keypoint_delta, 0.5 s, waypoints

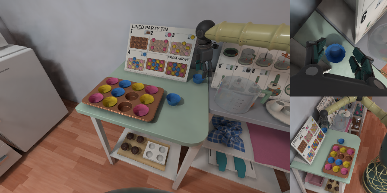R 340 393 669, 25 97 2, 11 0 -99, 80. Head 9 41. Camera 1265, 0 66 75, 100 0 0

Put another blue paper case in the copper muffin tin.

R498503503502498501500500501
